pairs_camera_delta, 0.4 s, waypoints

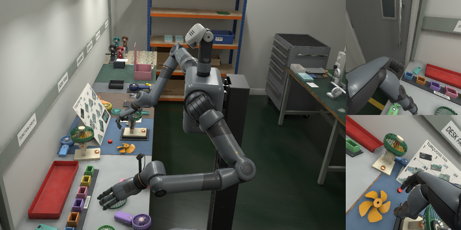R -292 72 2059, -4 90 44, -100 -6 3, 54, tips 17 11 124, 27 81 125, 6 82 125, -13 40 67. L -239 321 1350, -46 46 76, 74 -28 61, 96, tips 17 13 122, 29 -106 123, 6 -107 125, -18 -107 121. Base. Camera 1128, 4 -90 -44

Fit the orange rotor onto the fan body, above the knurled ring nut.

R: position x=-2 y=+54 z=-4 rotation rx=+0.0 ry=-0.9 rz=-0.4 grip=+1 thumb thumb_x=+0 thumb_y=+0 thumb_z=+0 index index_x=+0 index_y=+0 index_z=+0 middle middle_x=+0 middle_y=+0 middle_z=+0 ring ring_x=+0 ring_y=+0 ring_z=+0 | L: position x=+0 y=+0 z=+0 | base forward=+0 left=+0 turn_left=+0.0
